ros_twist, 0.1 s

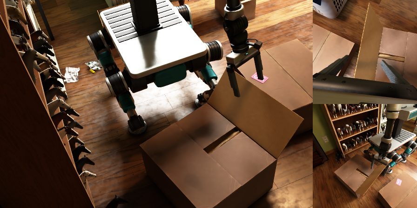R 480 253 376, 29 9 -95, 30 -95 0, 128. Camera 1454 -376 1494, -68 16 -72, 35 93 -12

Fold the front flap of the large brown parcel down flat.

twist: {linear: {x: 0.013, y: -0.046, z: -0.148}, angular: {x: 0.00, y: 0.00, z: 0.00}}
gripper: {position: 0.128}
